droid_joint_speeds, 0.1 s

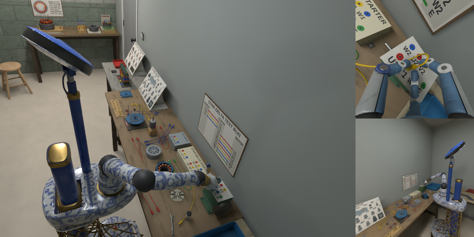R joints 75 59 66 100 -53 18 68, 642 -202 187, 69 18 -70, 40 -90 17, 21, tips 0 -19 146, 17 9 147, -15 9 147. Torso joints 585. Base. Camera -33 -887 1302, 37 72 -59, 92 -38 11

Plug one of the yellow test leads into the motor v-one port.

[-0.77, -0.08, -0.16, -1.03, 0.35, 1.70, -0.21, 0.86, 0.000, 0.014, -0.002, 0.000, 0.000, 0.000, 0.000, 0.000, 0.000, -0.001, 0.000, 0.000, 0.00]
